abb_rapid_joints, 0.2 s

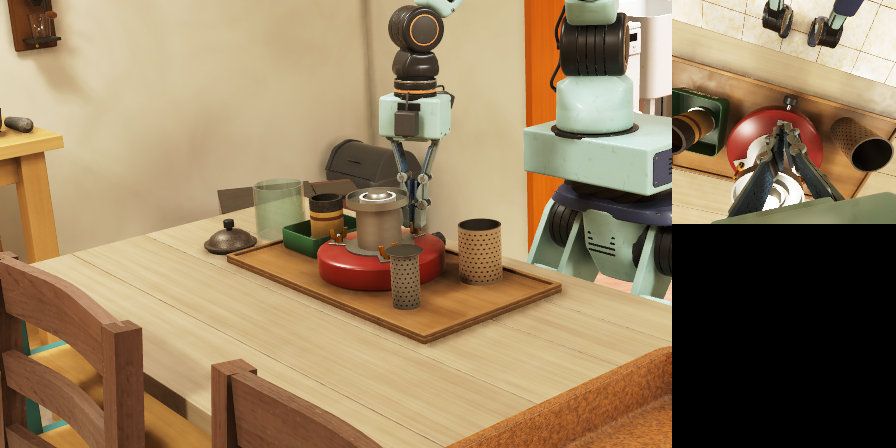R joints -31 25 -36 120 24 38 130, 458 4 82, 7 0 -100, -50 87 -3, 3. Torso joints 349. Base. Camera 1494 1187 547, -57 -77 -29, -79 61 -7
MoveAbsJ [-31.5,24.7,-36.3,119.7,23.8,38.3,129.6], vmax, fine, tool0;
g_MoveTo 3.1;
Set_torso [349.0];
Set_base [0.0,0.0,0.0];

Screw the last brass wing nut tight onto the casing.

MoveAbsJ [-35.8,26.3,-41.6,120.0,28.3,38.8,148.3], vmax, fine, tool0;
g_MoveTo 13.1;
Set_base [-0.2,0.2,0.0];
